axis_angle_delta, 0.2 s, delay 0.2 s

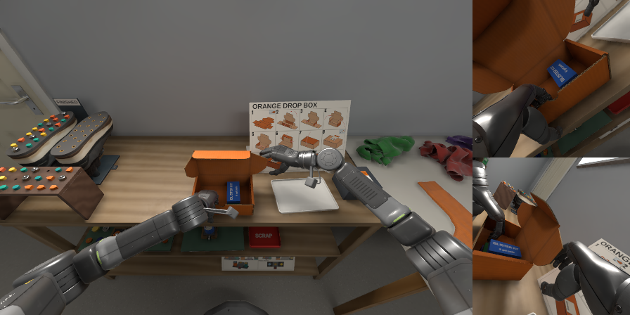R 557 -114 909, 25 43 -87, 44 75 50, 40, tips 15 20 124, 21 75 125, 4 74 125, -12 75 122, -28 77 109. L 426 85 816, 4 -3 -100, -100 7 -4, 46, tips 15 -16 124, 22 -78 125, 4 -77 125, -12 -78 122, -28 -80 109. Base. Head 0 42. Camera 85 0 1408, 73 0 -69, 0 -100 0

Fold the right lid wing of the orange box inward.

right position: -4.9 2.1 -0.2; rotation: -0.10 0.62 0.78 0.1; thumb: 0.0 0.0 0.0; index: 0.0 -0.1 0.0; middle: 0.0 0.1 0.0; ring: 0.0 0.0 0.0; little: 0.0 0.0 0.0
left position: -0.4 0.1 -1.5; rotation: -0.06 1.00 -0.07 2.4; gripper: 5.4; thumb: 0.0 0.0 0.0; index: -0.1 0.0 0.0; middle: 0.1 -1.4 0.4; ring: 0.0 0.0 0.0; little: 0.0 0.0 0.0
